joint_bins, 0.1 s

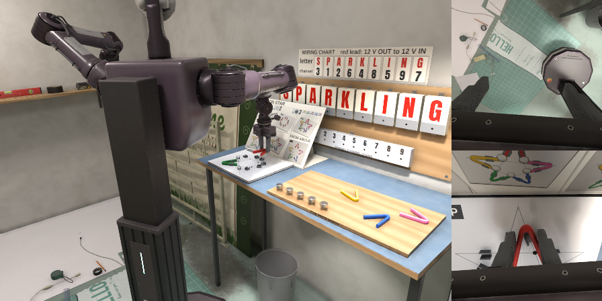R joints 89 22 -109 62 -73 8 -23, 589 -182 65, -1 -1 -100, -43 -90 1, 32. L joints 17 135 -18 115 -73 40 108, 327 464 331, 0 0 -100, 0 -100 0, 110. Torso joints 803. Base. Camera -777 -601 571, 86 40 -33, 40 -91 -5

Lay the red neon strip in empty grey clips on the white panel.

126 126 128 125 130 128 130 60 128 128 128 128 128 128 128 255 128 128 128 128
